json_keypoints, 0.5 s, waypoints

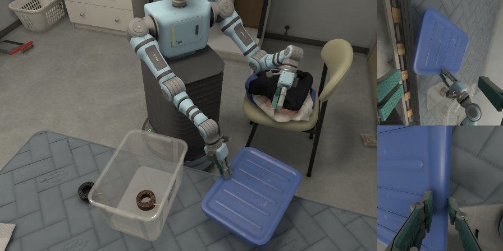R 598 -79 152, 36 18 -92, -81 -42 -40, 25. L 538 199 358, 46 -53 -71, 53 -48 70, 120. Camera 1195 -552 1216, -62 31 -72, 45 89 0
{"right": {"points": [555.7, -101.4, 261.9, 616.7, -70.1, 160.9, 580.3, -88.8, 143.0]}, "left": {"points": [482.8, 262.7, 443.4, 575.5, 165.6, 407.5, 501.4, 232.3, 309.2]}}

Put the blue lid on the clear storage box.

{"right": {"points": [554.2, -101.6, 354.7, 606.5, -74.8, 249.6, 590.3, -83.2, 241.3]}, "left": {"points": [481.9, 262.6, 536.4, 574.6, 165.5, 500.5, 500.6, 232.2, 402.1]}}
